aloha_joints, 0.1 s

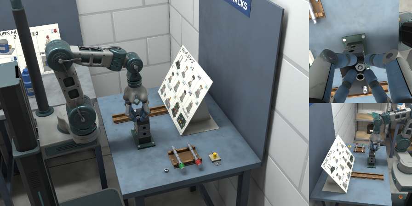R joints 80 -78 -16 131 0 65 -123, 328 -170 155, 0 0 -100, -52 86 0, 26, tips 0 -23 157, 23 0 157, 0 23 158, -23 0 157. Torso joints 590. Base. Camera 3 -1466 1080, 25 80 -54, 94 -33 -5
[1.389, -1.363, -0.278, 2.281, 0.001, 1.138, -2.142, 0.17, 0.000, -0.023, 0.157, 0.023, 0.000, 0.157, 0.000, 0.023, 0.158, -0.023, 0.000, 0.157, 0.590, 0.000, 0.000, 0.000]

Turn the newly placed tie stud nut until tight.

[1.401, -1.375, -0.268, 2.272, -0.003, 1.138, -2.627, 0.11, 0.000, -0.018, 0.157, 0.018, 0.000, 0.157, 0.000, 0.018, 0.158, -0.018, 0.000, 0.157, 0.590, 0.000, 0.000, 0.000]
